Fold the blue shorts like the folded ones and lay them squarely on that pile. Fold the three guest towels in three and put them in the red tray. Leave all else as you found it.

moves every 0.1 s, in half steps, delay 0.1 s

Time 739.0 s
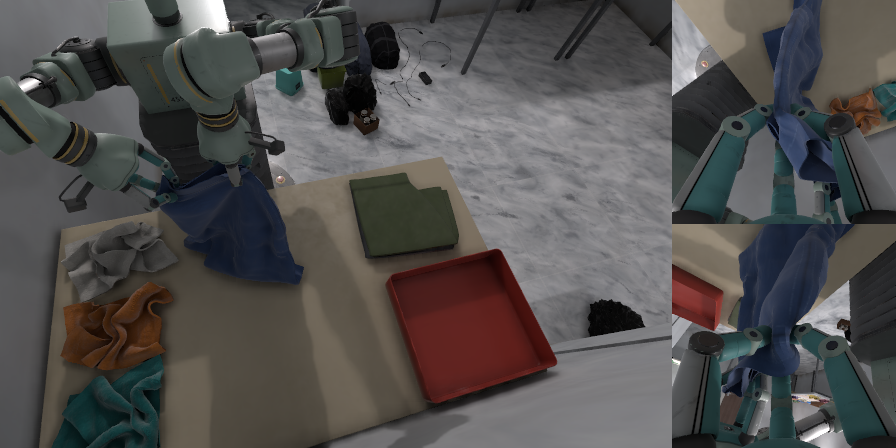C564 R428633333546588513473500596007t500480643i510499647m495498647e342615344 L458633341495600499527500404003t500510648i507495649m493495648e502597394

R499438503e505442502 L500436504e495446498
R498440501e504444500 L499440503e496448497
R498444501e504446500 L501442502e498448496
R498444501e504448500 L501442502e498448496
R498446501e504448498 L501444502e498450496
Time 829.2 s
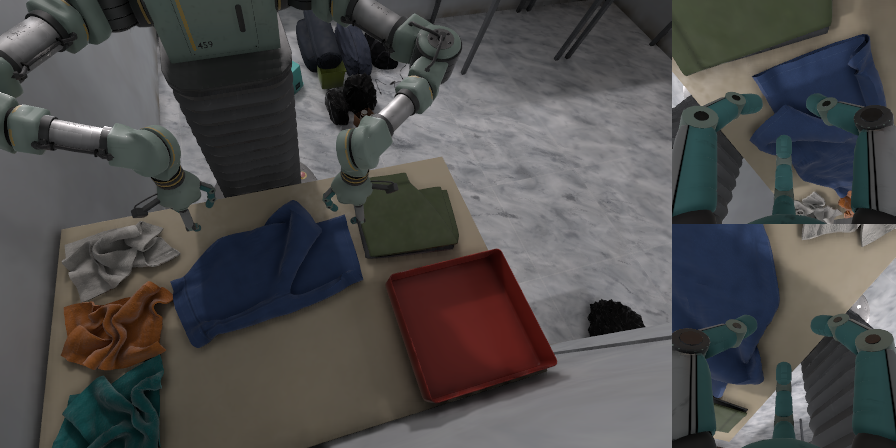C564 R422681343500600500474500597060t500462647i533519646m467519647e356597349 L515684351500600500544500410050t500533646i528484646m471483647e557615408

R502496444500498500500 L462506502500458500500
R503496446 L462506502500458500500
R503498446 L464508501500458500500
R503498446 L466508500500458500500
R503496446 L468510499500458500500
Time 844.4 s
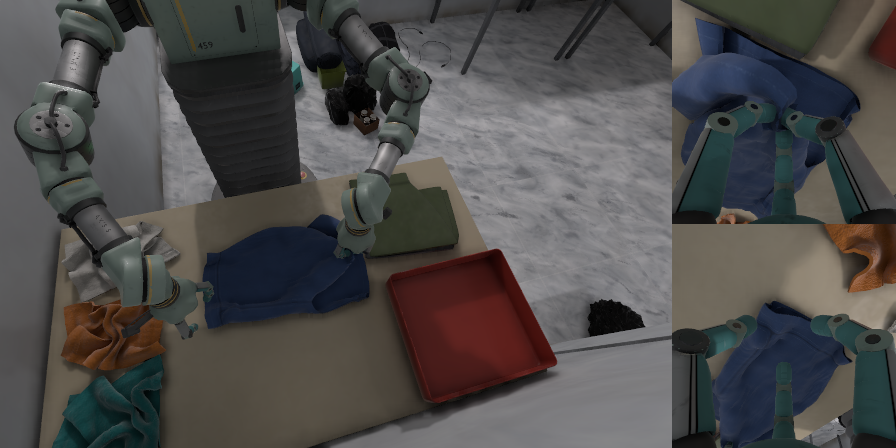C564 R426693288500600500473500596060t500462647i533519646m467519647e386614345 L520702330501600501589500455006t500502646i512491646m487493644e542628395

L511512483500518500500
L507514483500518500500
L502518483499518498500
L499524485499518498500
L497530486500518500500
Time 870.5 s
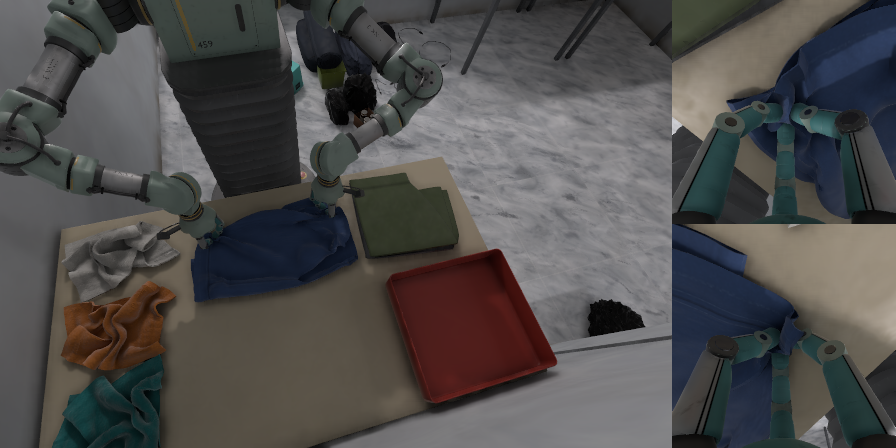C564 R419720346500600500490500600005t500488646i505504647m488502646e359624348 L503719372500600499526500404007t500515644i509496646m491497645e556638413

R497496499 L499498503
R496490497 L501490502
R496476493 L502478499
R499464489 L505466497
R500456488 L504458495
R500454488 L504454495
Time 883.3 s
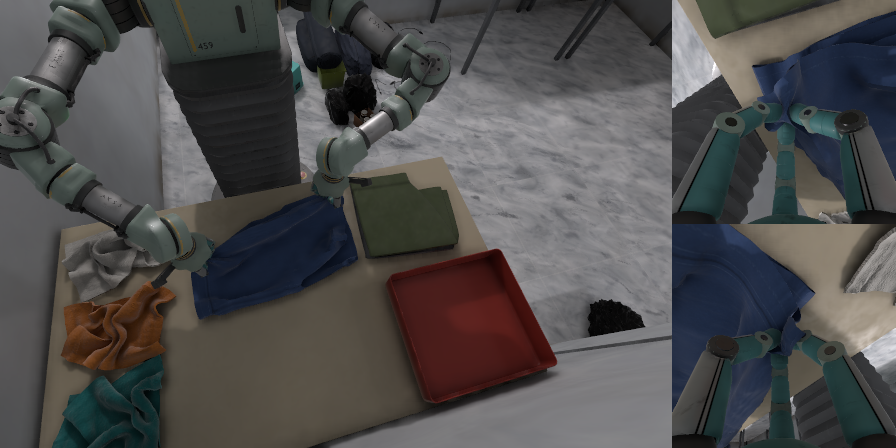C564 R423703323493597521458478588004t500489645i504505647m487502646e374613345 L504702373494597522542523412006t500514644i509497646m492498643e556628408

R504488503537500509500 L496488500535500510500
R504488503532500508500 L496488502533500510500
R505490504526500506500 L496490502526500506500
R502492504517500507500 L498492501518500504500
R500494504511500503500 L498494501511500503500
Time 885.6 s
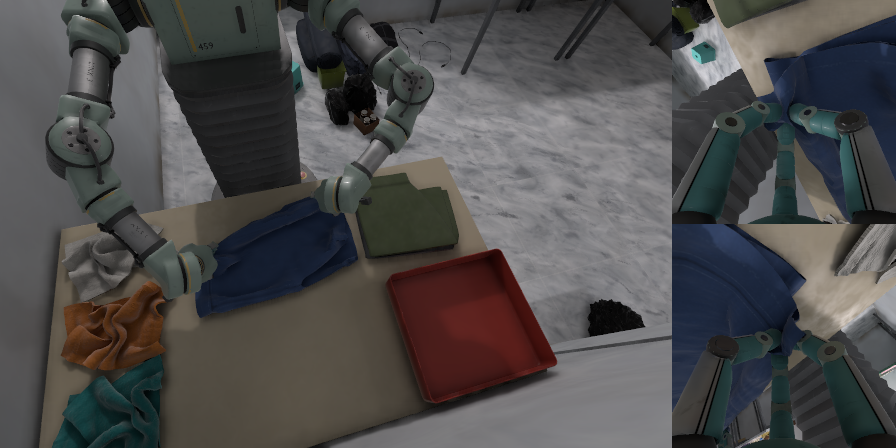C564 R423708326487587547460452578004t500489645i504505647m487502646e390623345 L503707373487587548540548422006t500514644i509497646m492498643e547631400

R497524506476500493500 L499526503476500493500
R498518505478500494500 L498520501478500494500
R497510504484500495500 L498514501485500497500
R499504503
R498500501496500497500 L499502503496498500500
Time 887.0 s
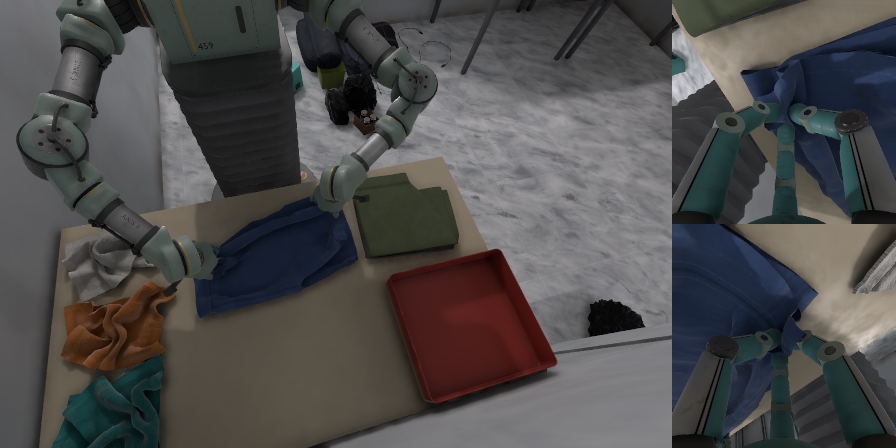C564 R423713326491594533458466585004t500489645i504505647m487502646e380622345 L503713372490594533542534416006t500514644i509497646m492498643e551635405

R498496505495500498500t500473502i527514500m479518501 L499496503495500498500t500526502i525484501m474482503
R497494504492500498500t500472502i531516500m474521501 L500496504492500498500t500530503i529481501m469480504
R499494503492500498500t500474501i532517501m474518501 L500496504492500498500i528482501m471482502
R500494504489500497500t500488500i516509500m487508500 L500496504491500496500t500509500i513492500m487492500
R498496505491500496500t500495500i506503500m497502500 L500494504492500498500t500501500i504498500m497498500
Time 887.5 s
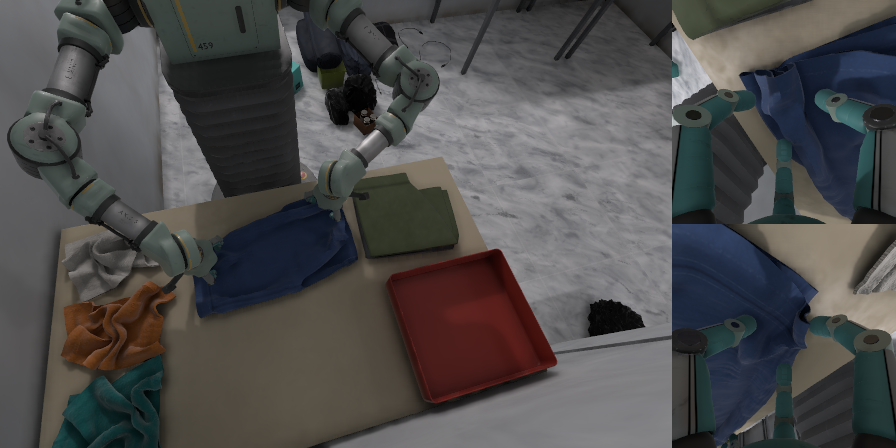C564 R423712326492596528458471586067t500459646i535520646m463522646e378621345 L503713373492596528542529414070t500543647i536479646m463479646e552634406

R497496506491500496500 L497494504489500497500
R497496504492500498500t500501500 L497494504489500497500
R497494504490500499500 L498496505489500497500
R497494504490500499500 L500496504492500498500i499500500
R498494505489500497500 L500496504492502498500
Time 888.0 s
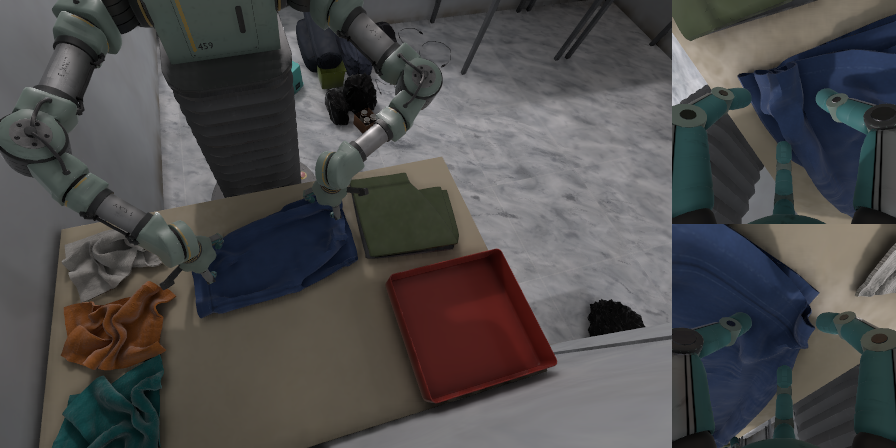C564 R423712326494598521458478588070t500457646i537521646m463522646e374619345 L503712373495598521543521412071t500543647i538478646m463478647e554634408

R500496504491500496500 L499494503492500498500
R497496504492500498500 L497494504492500498500
R497496504493500499500 L499496503492500498500
R497496504495500498500
L500498504496500497500
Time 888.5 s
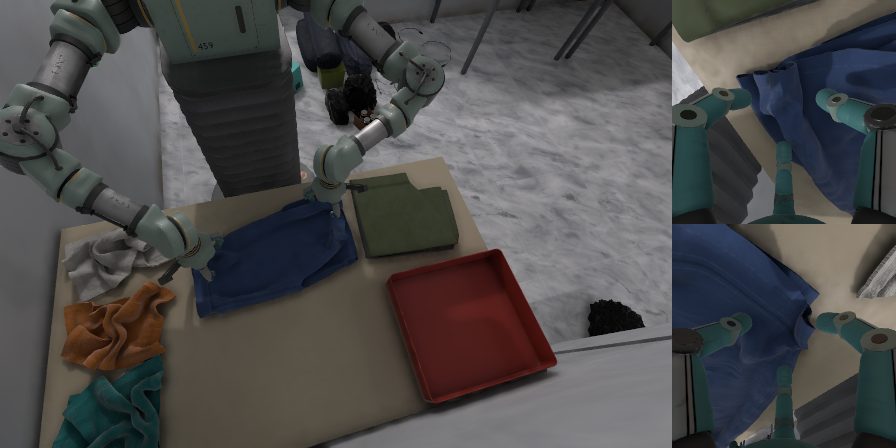C564 R423712326496599515457485589070t500457646i537521646m463522646e371617345 L503712373496599515542515411071t500543647i537478646m463478647e555634410

L499498503497500499500
L499496503
hold
hold
hold
hold
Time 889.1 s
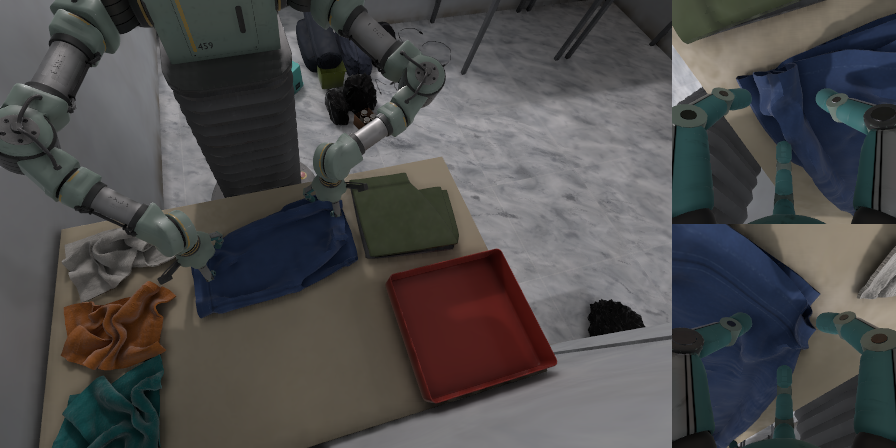C564 R423712326496599514457486589070t500457646i537521646m463522646e370617345 L503712373497599514542514410071t500543647i537478646m463478647e556634410

R500498500
hold
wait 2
R499488503496502500500 L501490502497500499500
R497476504493502499500 L503478505495502498500
R492454502487504498500e482462501 L507456505489504497500
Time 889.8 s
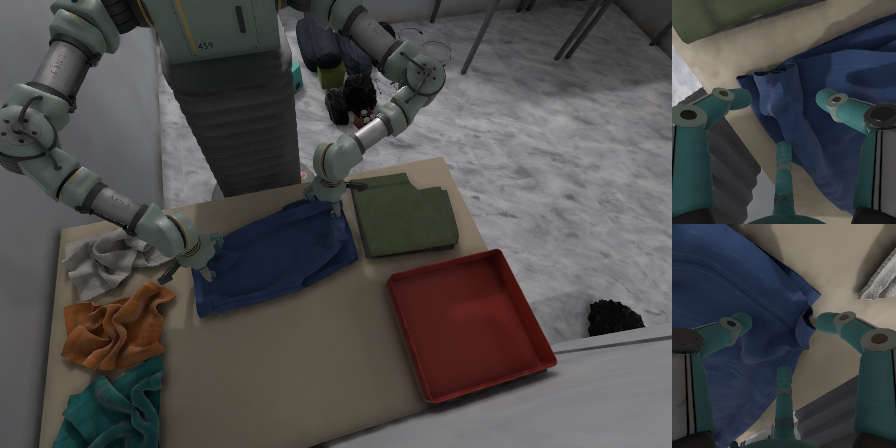C564 R423712326496599513458486589070t500457646i537521646m463522646e370617345 L503711373497599513542513410071t500543647i537478646m463478647e556634410

R488438502484506495500 L509440509485506497500
R484426500484508495500 L509428509485506497500
R481424499487512498500 L507424510487506498500
R478422494493514499500 L504422511492506498500
R478422489496514500500 L502424512495506498500
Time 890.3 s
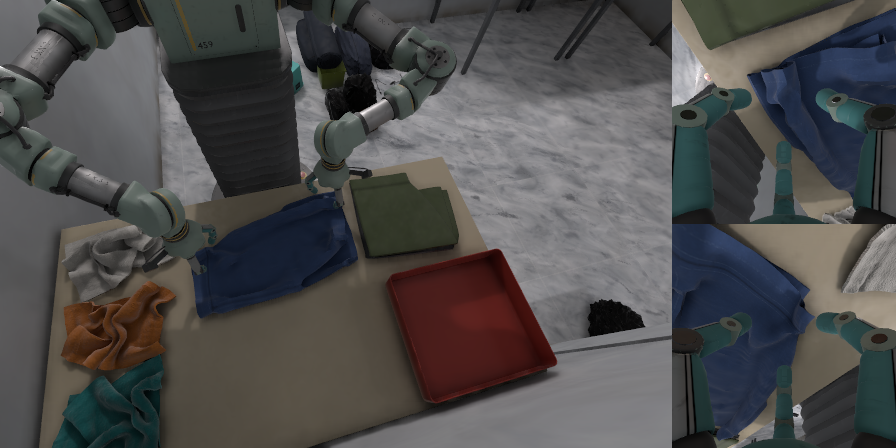C564 R421699326499600503462497592070t500457646i537521646m463522646e363607346 L505699374499600503539504408071t500543647i537478646m463478647e560626414

R477426487497514499500 L500426516
R475430488497514499500 L497430520497504499500
R479446491497510499500 L496444518
R483462493497506499500 L497462515499504498500
R491478496500504500500 L498480508500502500500
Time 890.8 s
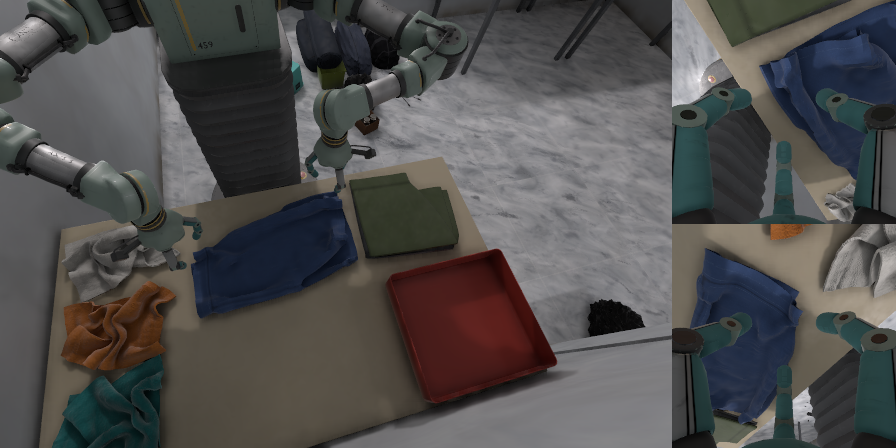C564 R416685323500600500471500596070t500457646i537521646m463522646e356597349 L505685377500600500536500407071t500543647i537478646m463478647e563617416

hold
hold
hold
hold
hold
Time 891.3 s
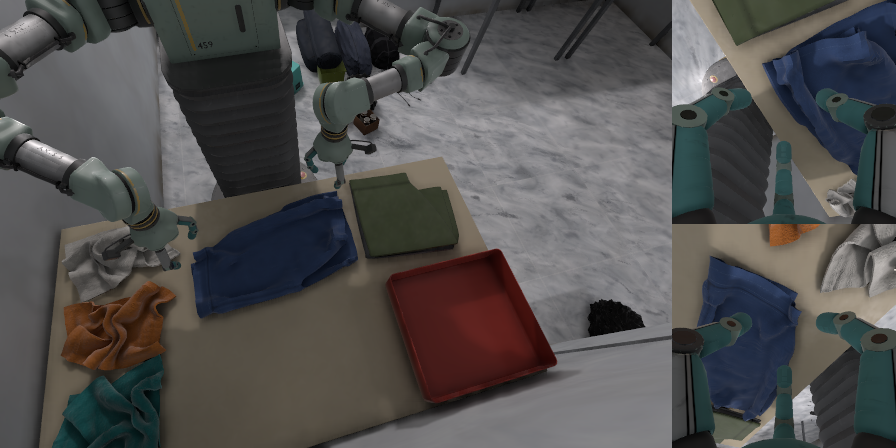C564 R415681322500600500474500597070t500457646i537521646m463522646e355596350 L505681378500600500535500406071t500543647i537478646m463478647e563615417

L496496502 B500501500
L494496501 B500502500
L491498500 B500504500
L488498500 B500506500
L485498497 B500508500
L482498496 B500509500
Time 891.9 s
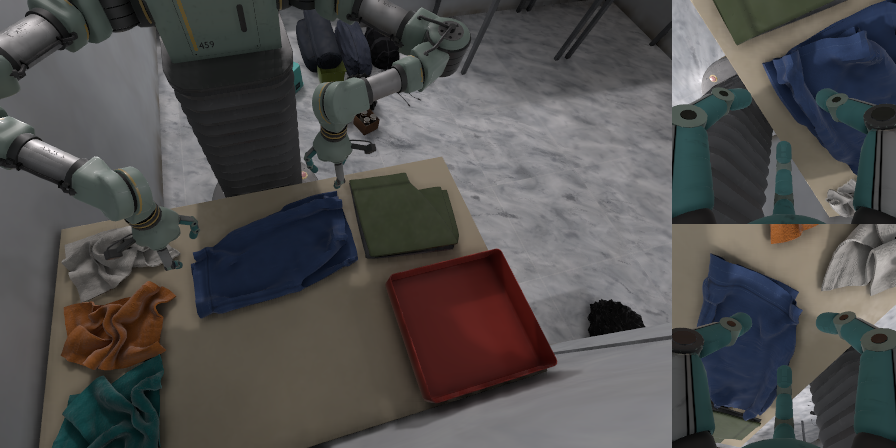C564 R416681322500600500474500596070t500457646i537521646m463522646e356596350 L505681378500600500535500406071t500543647i537478646m463478647e564616416

L477498496 B500510500
L475498496 B500511500
L471498493 B500513500
R499498503 L468498492 B500514500
L467498493 B500515500
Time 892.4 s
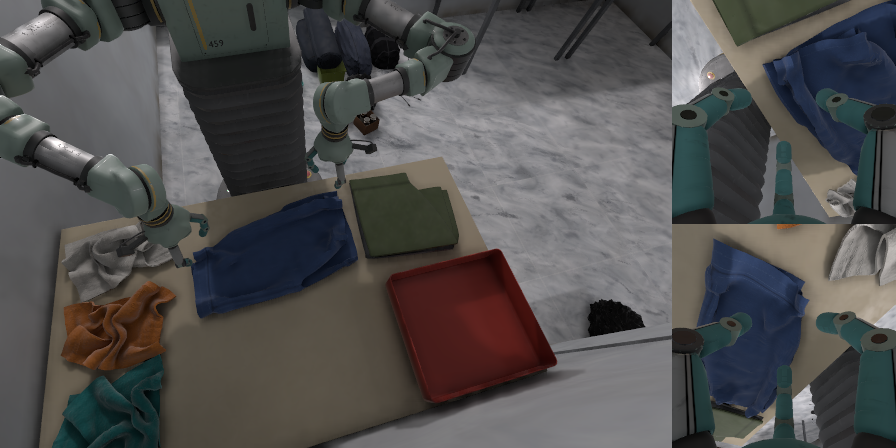C564 R421681324500600500474500596070t500457646i537521646m463522646e362596352 L505681378500600500535500406071t500543647i537478646m463478647e566616413

L467498493 B500515500
L464498492 B500516500
L464498492 B500516500
L461498492 B500517500
L461498492 B500517500
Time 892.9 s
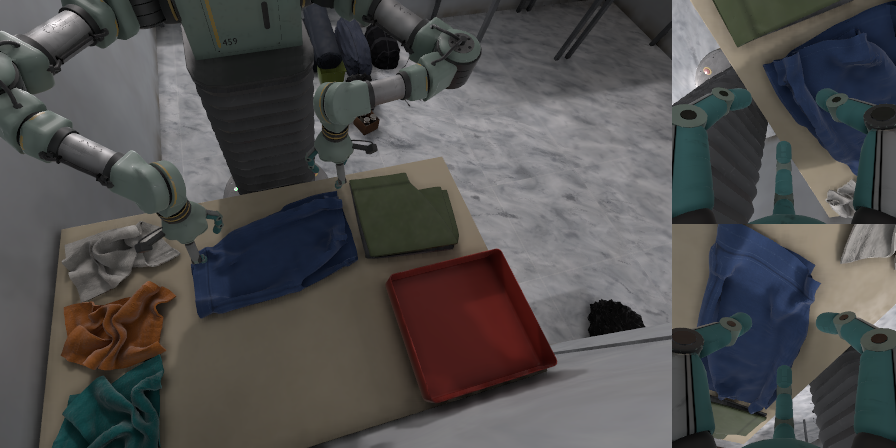C564 R429681326500600500474500596070t500457646i537521646m463522646e370596354 L506681378500600500535500406071t500543647i537478646m463478647e569617408

L461496492 B500517500
L464496492 B500516500
L464498492 B500516500
L464498492 B500515500
L466498491 B500515500
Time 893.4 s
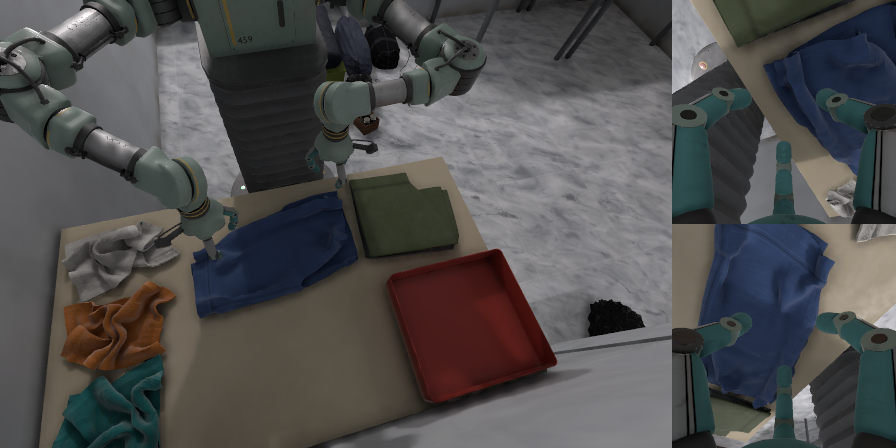C564 R438681328500600500474500596070t500457646i537521646m463522646e378596356 L506681378500600500535500406071t500543647i537478646m463478647e571618404

L468498492 B500514500
L469498494 B500513500
L473498496 B500511500
L475496496 B500510500
L479498495 B500509500
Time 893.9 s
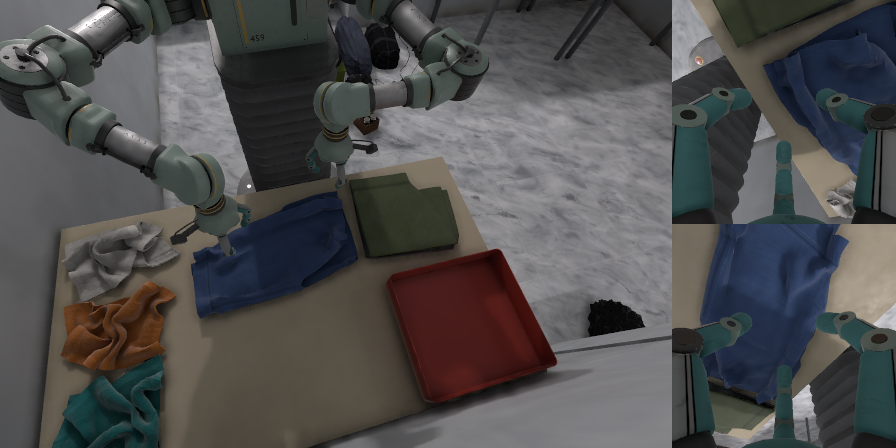C564 R445681330500600500474500596070t500457646i537521646m463522646e385596358 L506681378500600500535500406071t500543647i537478646m463478647e572618401

L482498496 B500507500
L486498499 B500505500
B500504500
L494496501
L496498502
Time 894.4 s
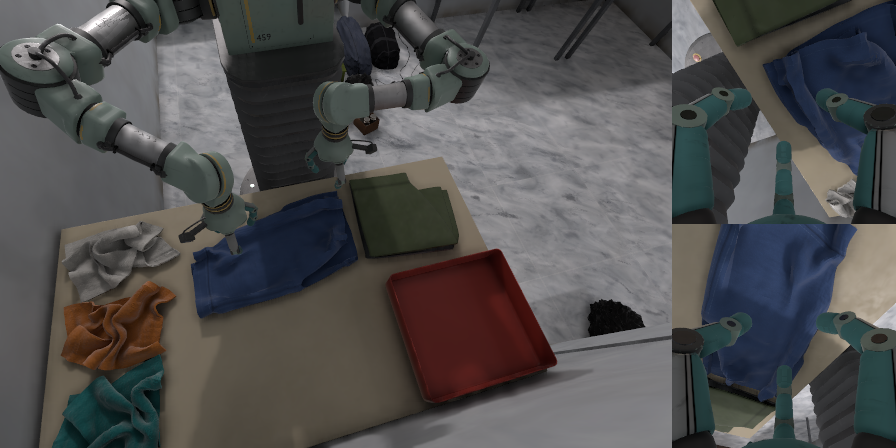C564 R448681331500600500474500596070t500457646i537521646m463522646e389596359 L506681378500600500535500406071t500543647i537478646m463478647e572619400

hold
hold
hold
hold
R501496502500496500500 L499498503
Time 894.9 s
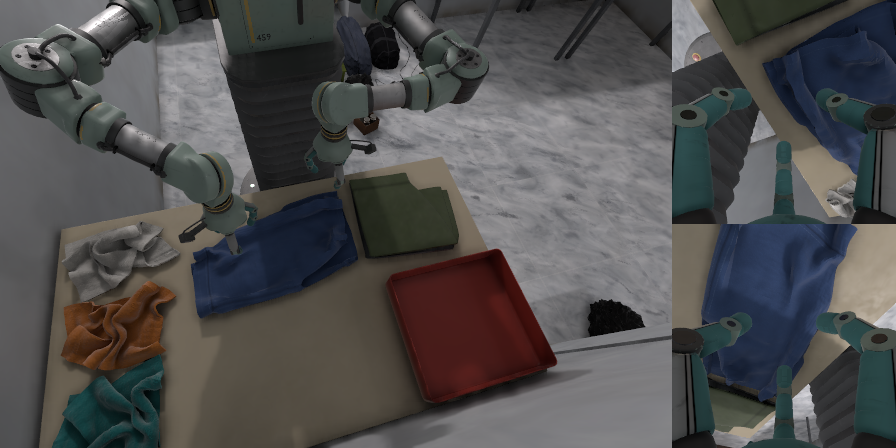C564 R448681331500600500474500596070t500457646i537521646m463522646e389596359 L505681378500600500535500406071t500543647i537478646m463478647e572619400

R503496501500492500500 L496498502
R505498497500486500500 L493498499
R509498495500478500500 L489498497
R512498493500468500500 L485498497
R513496491500462500500 L482498496497498499500
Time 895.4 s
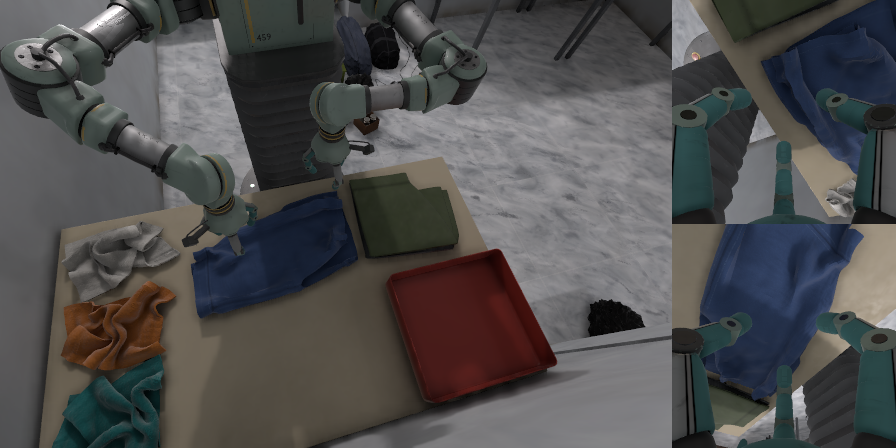C564 R449681330500600500464500593070t500457646i537521646m463522646e390596359 L504681377500600500535500406071t500543647i537478646m463478647e571619399

R515496490500458500500 L479498495
R515498490500456500500 L477500495
R515498490500454500500 L477500495
R515498490498454501500 L477500495497500499500
R514496488498454501500 L478498494
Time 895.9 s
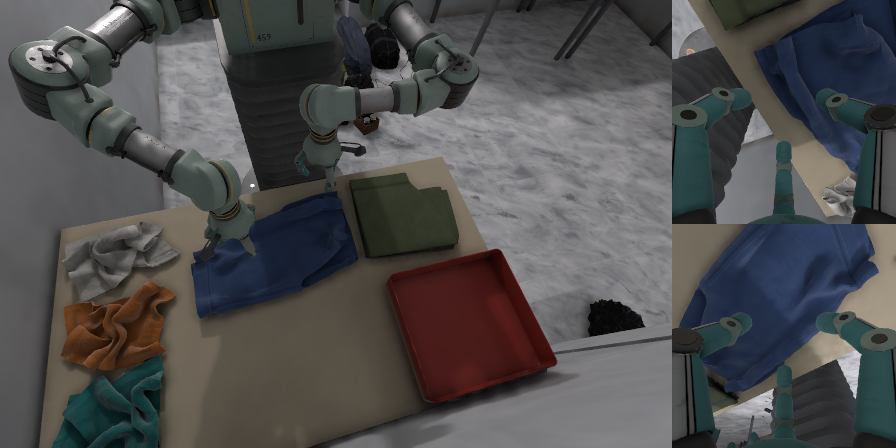C564 R452681328500600501435499576070t500457646i537521646m463522646e394596358 L499682376500600499536499407071t500543647i537478646m463478647e566619396

R515496490500454500500 L478498494
R515496490500454500500 L477498495
R516498491500456500500 L477498495497498499500
R515498490499456498500 L477500495
R515498490499454498500 L478500494
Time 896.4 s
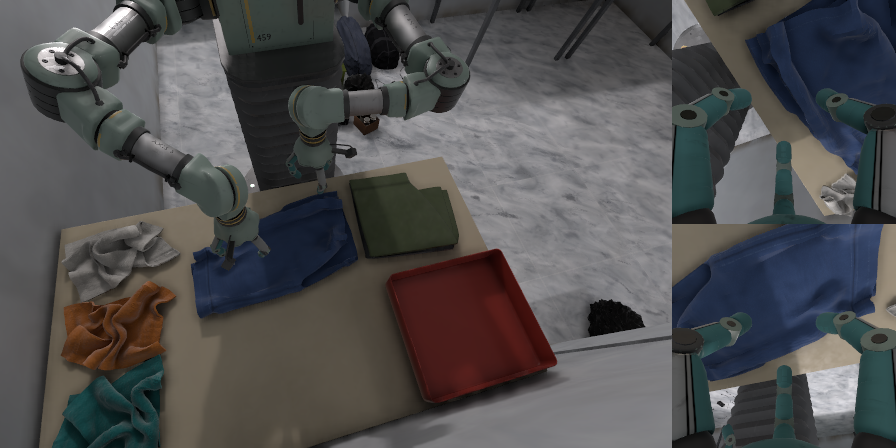C564 R456681324500600500413500549070t500457646i537521646m463522646e398596357 L493682374501600497536497407071t500543647i537478646m463478647e561619394

R516498491500454500500 L477498495
R516498491500454500500 L477498496
R516498491500456500500 L477498496497500499500
R516496491500454500500 L478498494
R516496491500454500500 L477498495497498499500
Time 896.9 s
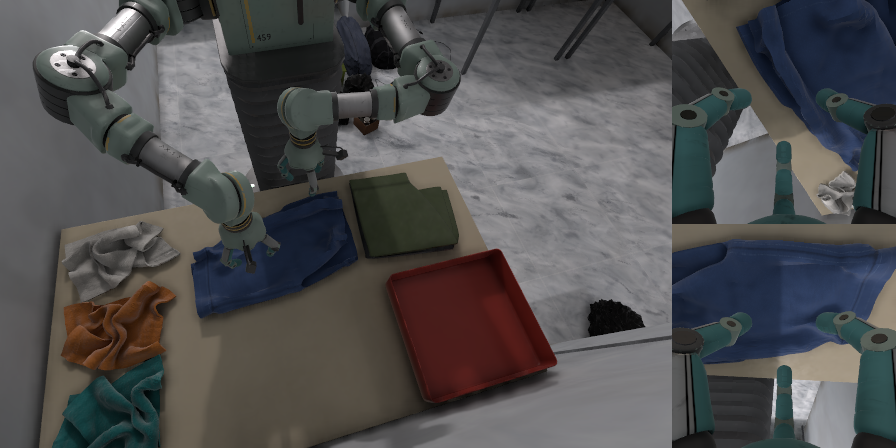C564 R459681322500600500401500516070t500457646i537521646m463522646e402596356 L488682372502600496536496407071t500543647i537478646m463478647e556620391

R514496492500454500500 L478498494
R514498492500454500500 L477500495
R516496491500454500500 L478500494497500499500
R516498491500456500500 L477500495
R517496493499456498500 L478498494
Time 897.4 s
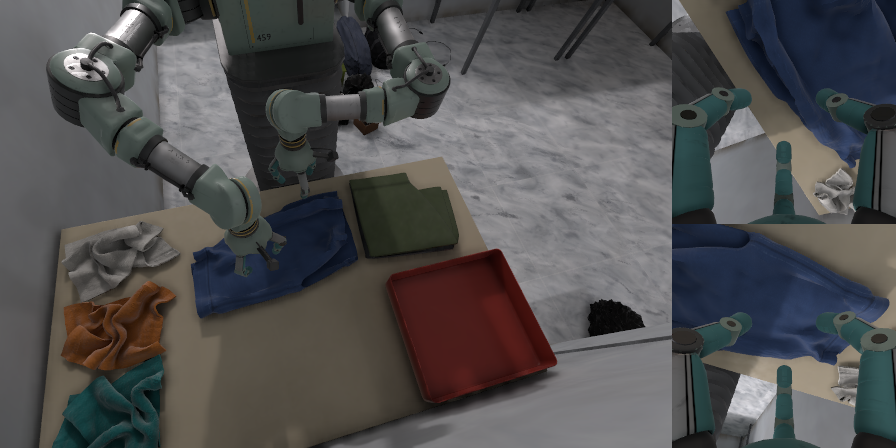C564 R462681319500600501402500480070t500457646i537521646m463522646e406597356 L483683370502600495537495407071t500543647i537478646m463478647e550620389

R517498493501454497500 L477498495497498499500
R515498494501454497500 L477498496
R515498494502454499500 L477498496
R515498494502454499500 L478498494
R517498493502454499500 L478498494498500501500
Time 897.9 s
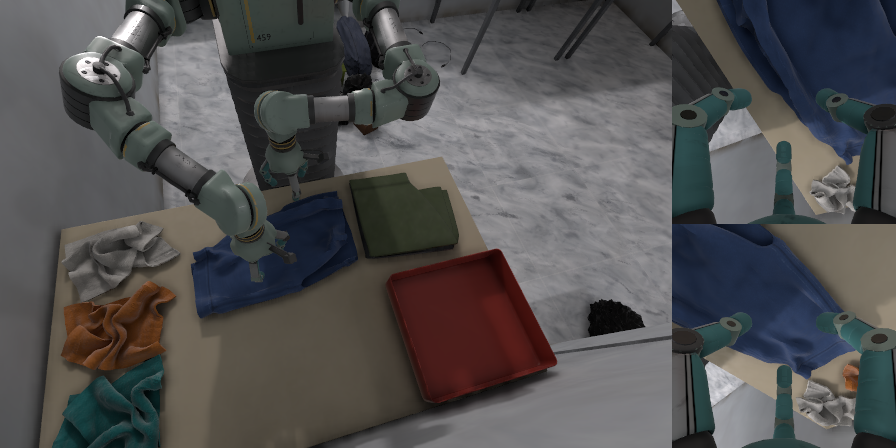C564 R465681317501600502415502447070t500457646i537521646m463522646e410598355 L478683368503600494538493408071t500543647i537478646m463478647e545620387

R517500493502456499500 L478500494
R517500493502456499500 L477500496497500499500
R518500495502454499500 L477498496
R516500496501454497500 L477498495497498499500
R516500496501454497500 L478498494
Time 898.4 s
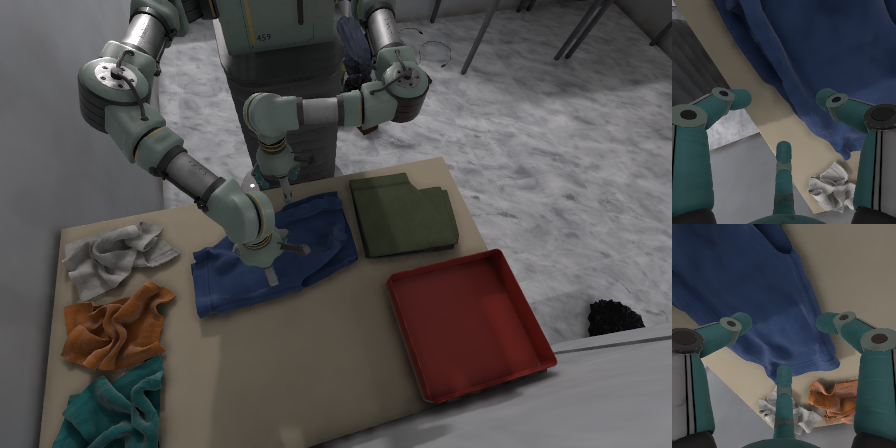C564 R469682315501600504439504421070t500457646i537521646m463522646e416599355 L472683366503600493538492408071t500543647i537478646m463478647e539620386

R515500494502454499500 L478500494
R516500496502454499500 L478498494
R516502496502456499500 L479498495497500499500
R516502496502456499500 L477498496
R516500496502456499500 L477498496
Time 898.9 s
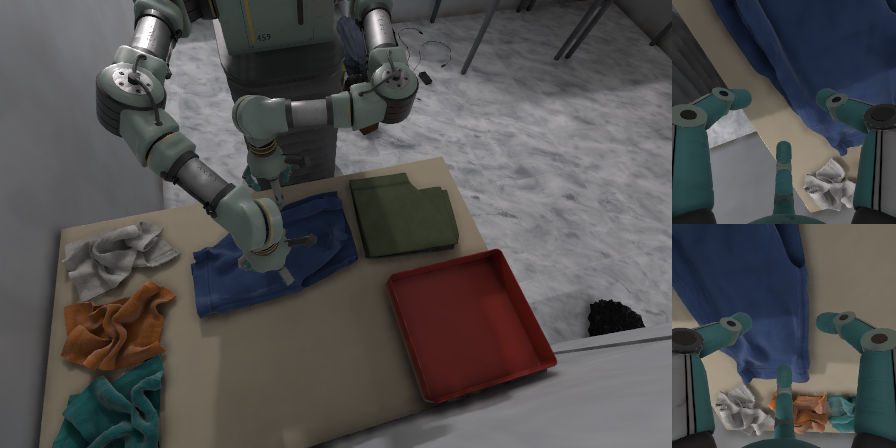C564 R472683313501600506470506405070t500457646i537521646m463522646e421602355 L467683364504600492539491408071t500543647i537478646m463478647e534620385

R517500498501456497500 L478500494497498499500
R514500497501462497500 L482498496
R511500499502468499500 L485498497
R507500501500478500500 L490498499
R505498502500486500500
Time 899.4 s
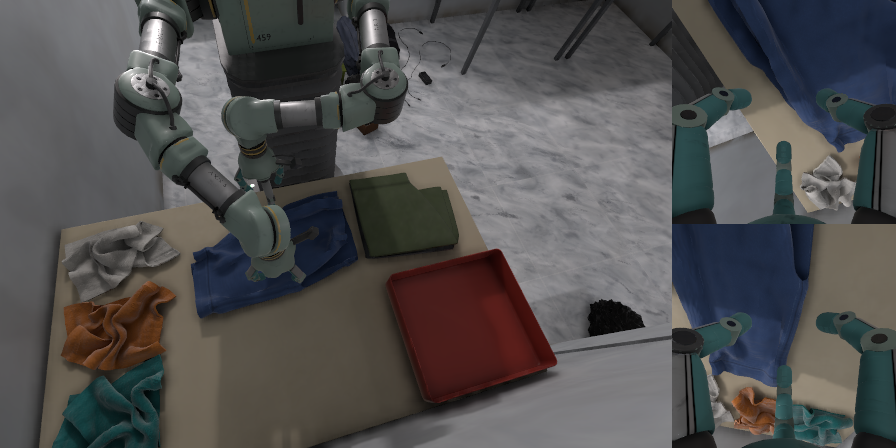C564 R475684311500600507500507400070t500457646i537521646m463522646e426604355 L463684363504599491539490409071t500543647i537478646m463478647e529620384

L498498501
hold
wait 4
R501496506
L505498504
R503496505
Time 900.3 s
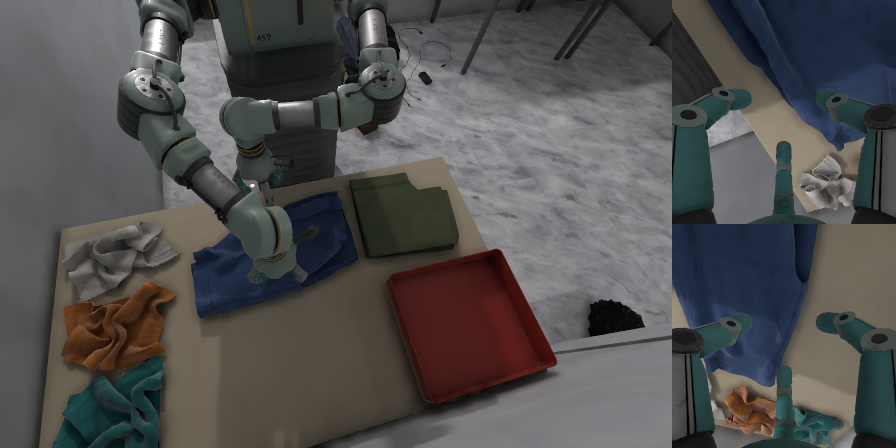C564 R476684311500600507504507400070t500457646i537521646m463522646e427604355 L462684363504599491539490409071t500543647i537478646m463478647e528620384

hold
hold
hold
hold
R500502504 L501500502
R500512504e510520501 L501512502e500520500
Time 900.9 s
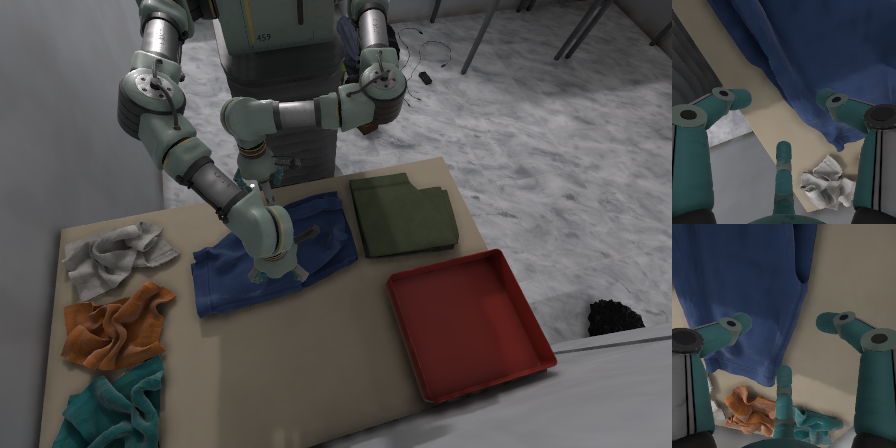C564 R476684311500600507504507400070t500457646i537521646m463522646e428604355 L462684363504599491539490409071t500543647i537478646m463478647e528620384

R500530504e510536501 L501530502e500538500
R500548504e510554501 L502548504e500556500
R500558504e509566500 L501558502e500562500
R500560504e509568500 L501560502e500564500
R500556504e507566501 L502556504e500560500
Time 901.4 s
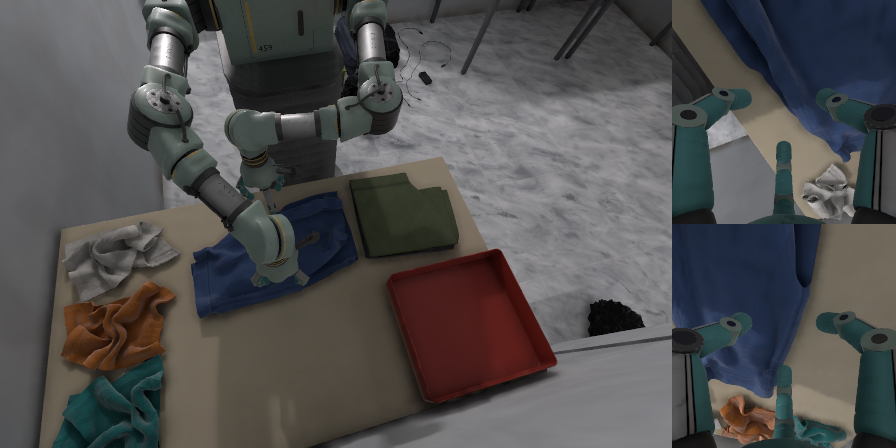C564 R476693312500600507504507400070t500457646i537521646m463522646e428611355 L462693363504599491539490409071t500543647i537478646m463478647e528628384

R499552503e507562501 L500552504e500558500
R500548504e507558501 L502548504e500552500
R500542504e507554501 L501542502e500548500
R500538504e507550501 L501540502e500544500
R500530504e507544501 L501532502e502538499
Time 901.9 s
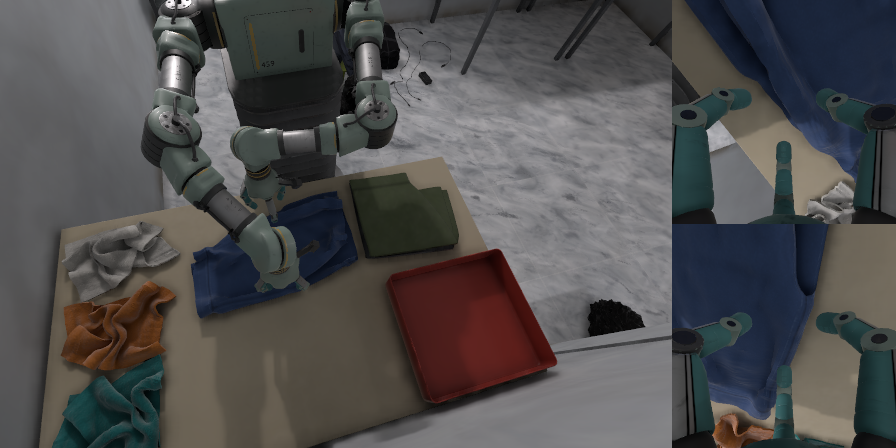C564 R476705312500600507504507400070t500457646i537521646m463522646e428624355 L462705363504599491539490409071t500543647i537478646m463478647e528640384

R499516503e507532501 Le502526499
hold
L502496504
hold
hold
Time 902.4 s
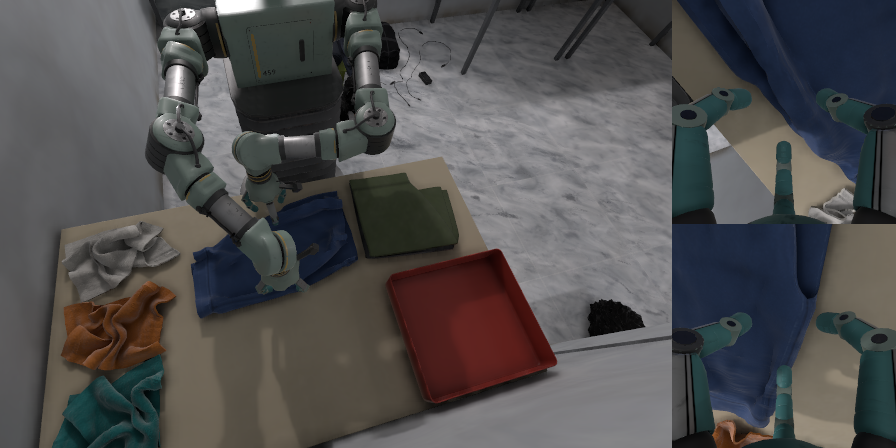C564 R476708311500600507504507400070t500457646i537521646m463522646e428629355 L462708363504599490539490409071t500543647i537478646m463478647e528645384

hold
R501502497 L502502499
R501504490 L504506498
R501508481498502501500 L504514495
R503512476 L505520493503500501500
R504518477500504500500 L505524493
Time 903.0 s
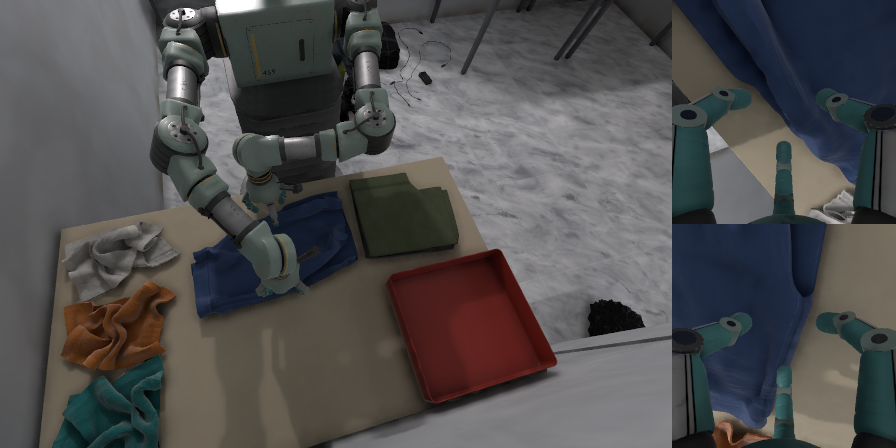C564 R476709309500600507504507400070t500457646i537521646m463522646e430630355 L463710362504599491539490409071t500543647i537478646m463478647e528646384

R504524482500504500500 L503524496
R503528489 L502526499
R502530495 L502526499
R500526500 L502522499
R499520503 L501516502
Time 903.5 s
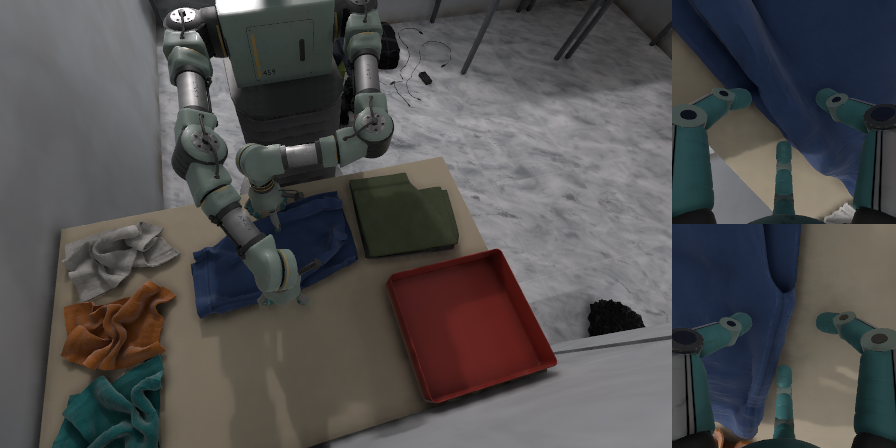C564 R477715305500600507501507400070t500457646i537521646m463522646e437638356 L463716361504600492539491409071t500543647i537478646m463478647e528650385

L501508502
hold
hold
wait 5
R498498508 L501498502
R498502508 L501502502
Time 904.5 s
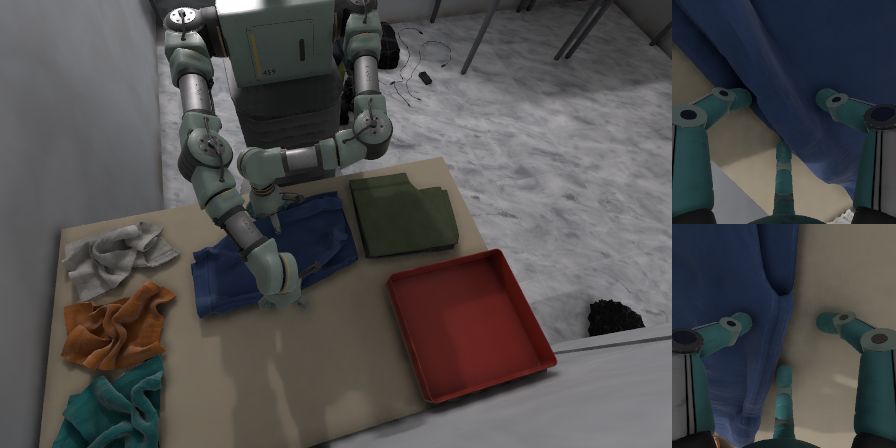C564 R477718304500600507501507400070t500457646i537521646m463522646e438640357 L463718360504600492539491409071t500543647i537478646m463478647e528651385

R498504508 L501504502
R498506505 L501506502
R498506505 L501506502
R498506505 L501506502
R499508507 L501508502
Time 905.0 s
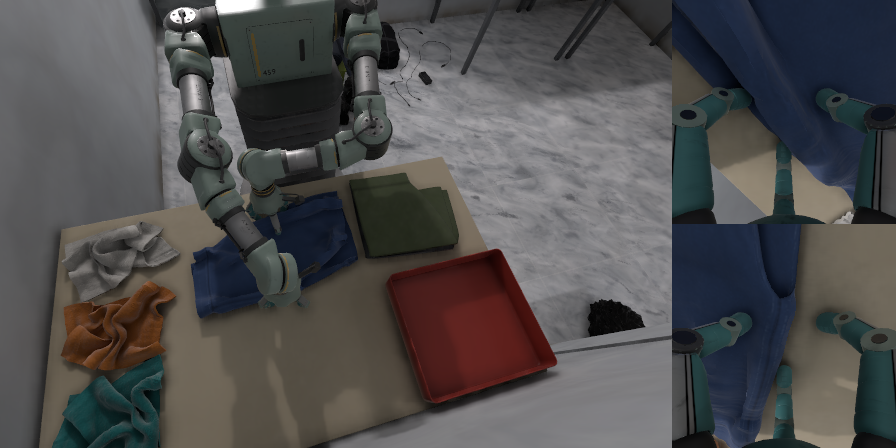C564 R477720304500600507501507400070t500457646i537521646m463522646e438641357 L463719360504600492539491409071t500543647i537478646m463478647e528652385

Rm500499500 L501506502
hold
Rm500499501
Li499500501
Ri500501501 L501504502
hold
Rt500500501 Li499500501
Ri501501501
hold
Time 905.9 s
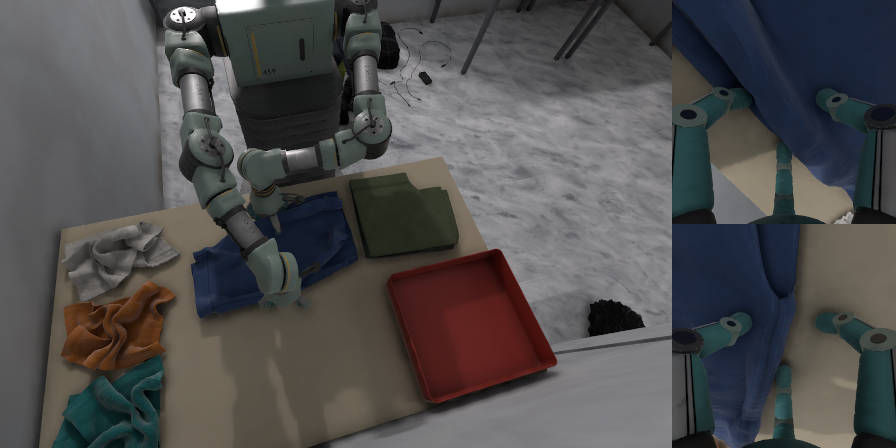C564 R477720304500600506501506400070t500457647i537521646m462521647e438642357 L463719360504600492539491409070t500543647i537479646m463479646e528652385

Ri501502501
hold
Rm501500501 L501504502501500502500
Rt500501500 L503506501506500503500m500499501
R499506507t500501499 L502506499507500505500i499499501
Ri502502500
Rt500500499m501500500
Ri502503500
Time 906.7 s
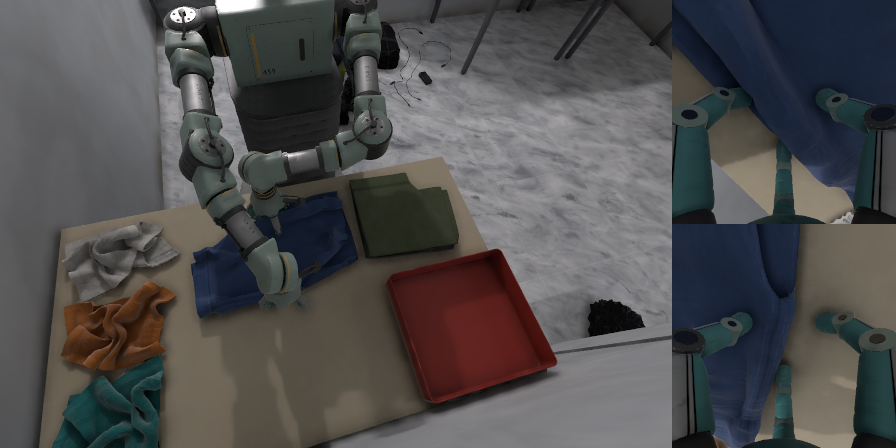C564 R477719304500600506501506400069t500457647i537521647m463521647e438642357 L463719360502600496540496408070t500543647i538479647m463478647e528653385

R498508508
Lm499499500
hold
Ri501502501
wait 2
R500506509t500504500i496498500m505498500 L501506502t500495500i495502500m504503500
R500506512 L502506499
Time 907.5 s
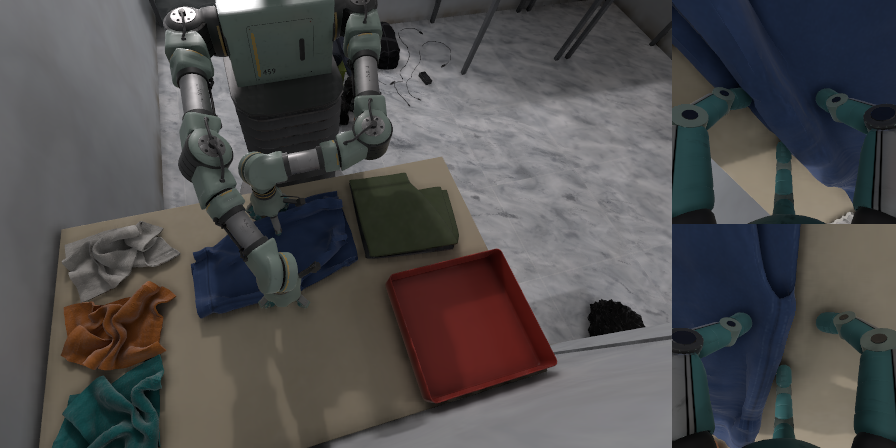C564 R477720304500600506501506400070t500457646i537521647m463521647e438642357 L463719360502600496540496408070t500543647i537479647m463478647e528653385

R500506512503500501500t500504500 L503506496t500495500i495503500m505503500
R499506514t500504500i496497500m504497500 L504504495497500499500t500495500i496503500m505503500
R499506514504500500500t500504500i496497500m504497500 L504504495t500495500i496503500m505503500
R497506515t500504500m504497500 L504504495496500500500t500495500i496503500m505503500
R497506515t500504500i496497500m504497500 L504506495t500495500i496503500m505503500
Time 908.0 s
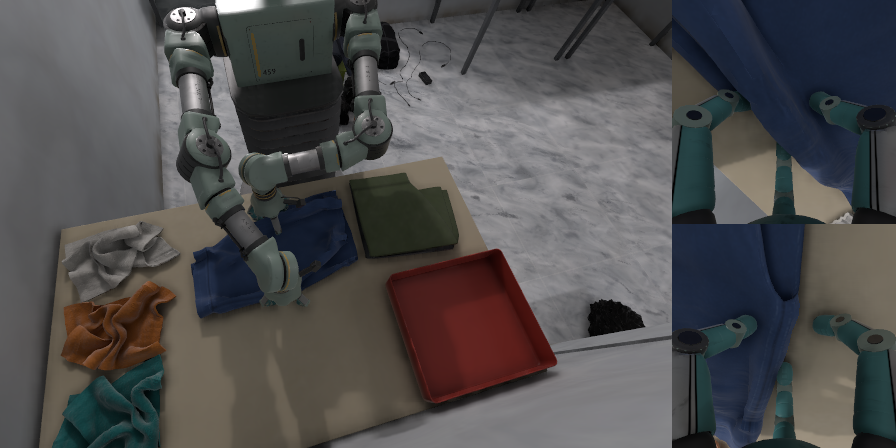C564 R477720305500600507501507400060t500463646i533520646m468520646e437641357 L464719359502600496540495408058t500536647i533481646m469482647e528653385

R497506515t500504500 L506504494497500499500t500495500i496503500m505503500
R499506514504500500500t500504500i497497500m503497500 L505504493497500499500t500495500i496502500m505503500
R499506514t500504500i497497500m503497500 L503504494t500494500i496502501m505503500
R500506516t500504500i497497500 L503504494497500499500t500494500i496502501m505503500
R500506516503500501500t500504500i497498500m503497500 L504506495497500499500t500494500m505503500
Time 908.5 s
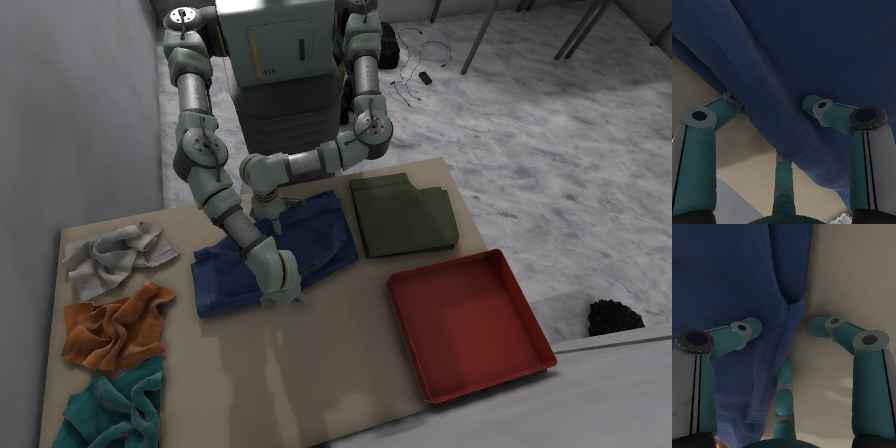C564 R477720306500600508501508400052t500467646i530518646m471518646e436640356 L464719358503600494540494408046t500530647i529483646m474485647e528652385

R499506514t500504500i497498500 L504506495496500497500t500494500i496503500m505503500
R499506514504500500500t500504501i497498501m502497501 L504504495t500494500i496503500m505503500
R499506514t500504501m502497501 L505504493497500499500t500494500i496503500m505503500
R499506514t500505500i497497501m502497501 L505504493t500494499i496503500m505503500
R499506514504500503500t500506499i496497500m503497500 L506504494497500499500t500493499m505503500
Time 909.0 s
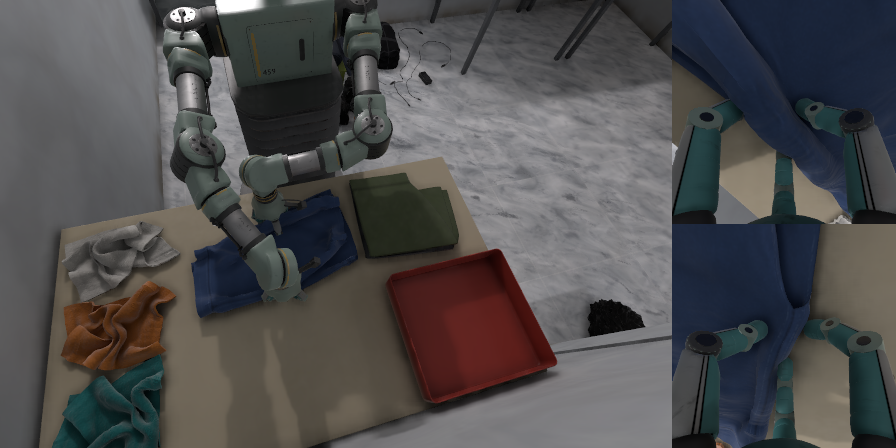C564 R477720308500600509501509400041t500474647i525516647m475516646e435640356 L465719356504600493540492409031t500521647i523486646m481489647e528652385

R499506514t500506499i496497500m503497500 L504504495497500499500t500494500i497502501m505503500
R499506514t500505500i496497500m503497500 L504504495497500499500t500495500i497502501m505503500
R499506514503500501500t500505500i497497500m503497500 L504504495497500499500t500494500i496503501m505503500
R498506513t500505500i497497500m503497500 L504506495t500494499i496503500m505503499
R498506513504500500500t500505500i497497500m503497500 L506504494497500499500t500493499i495503500m506504499
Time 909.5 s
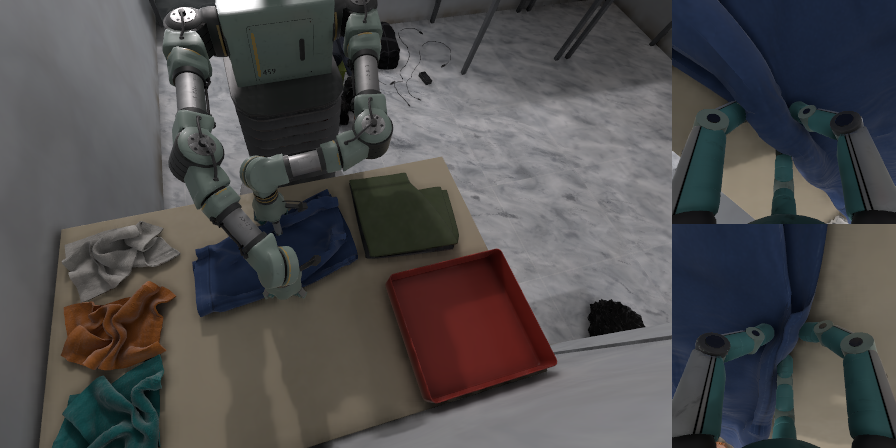C564 R477720310500599510501510401029t500481647i520512646m479514646e434639356 L466719355504599491540490409020t500514647i519488647m486491647e528652385

Rt500505500i497497500m503497500 L504504495t500493499i495503500m506504499
R499508510t500505500i496497500m503497500 Lt500498499i495503500
Rt500505500i496497500m503497500 Lt500498499i499502499m502502499
Rt500500499i496497500m504497500 Lt500488494i486509493m515510491
R498508505i496496500m504497500 Lt500478488i475515484m526516481
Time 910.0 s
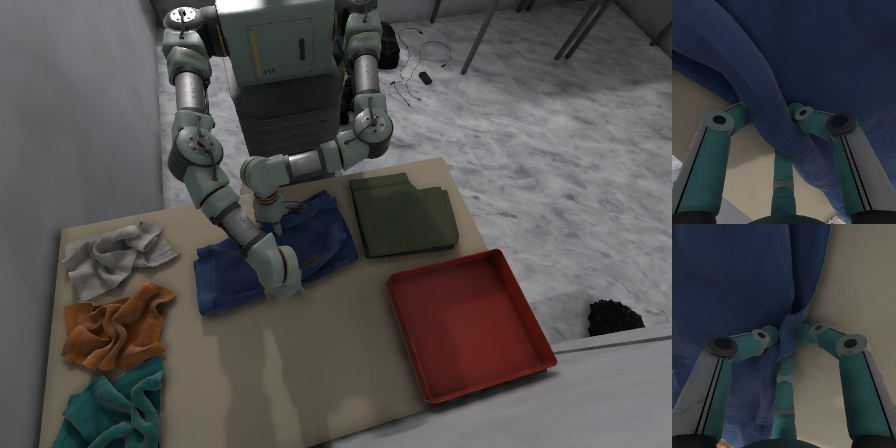C564 R477719311500599512501512401021t500486647i517511647m482512647e434639356 L466719354504599490540489409015t500512647i517489647m488492648e528651385

Ri495496500m504496500 Lt500472481i468519475m533520471
Ri495496500m505497500 L503504501t500473482i470518476m532520472
Ri495497500m505497500 Li471518477
R498506508t500500501i494497499m505497499 L503506501m531520473
Ri494496499m506497499
